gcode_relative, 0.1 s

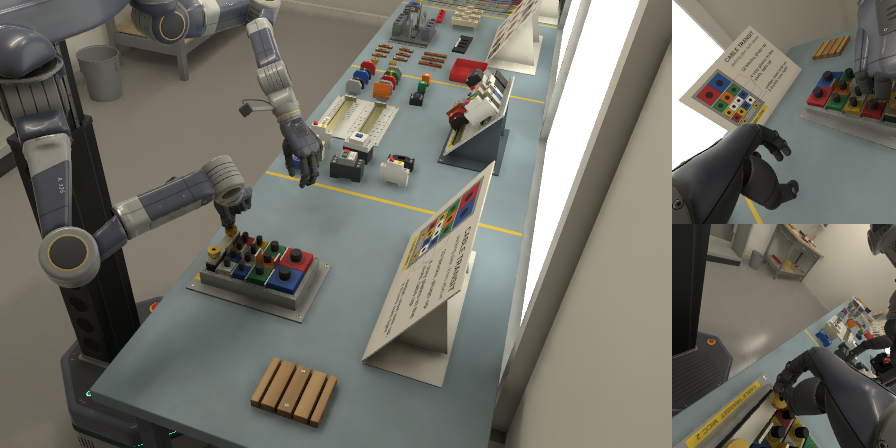R 348 -31 95, 0 1 -100, -36 93 1, 0, tips 15 55 118, 23 49 122, 7 59 122, -10 40 59, -21 40 53. L 445 153 132, 0 -1 -100, -86 50 0, 36, tips 14 -22 124, 24 -72 126, 6 -72 126, -10 -40 66, -21 -39 59. Base. Camera 877 -953 960, -22 74 -63, 95 32 5

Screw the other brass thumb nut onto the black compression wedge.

T1 G91 G1 X-1.6 Y1.6 Z3.8 A0.3 B0.3 C0.2 S0.0
T1 M100 (thumb) 0.0 3.0 -1.0
T1 M100 (index) 0.0 -2.0 -0.5
T1 M100 (middle) -0.1 -1.5 -1.0
T1 M100 (ring) 0.0 0.5 3.0
T1 M100 (little) -0.1 0.1 2.5
T2 G91 G1 X0.6 Y0.2 Z-0.3 A0.0 B0.0 C0.0 S36.0
M100 (base) 0.1 -0.1 0.0
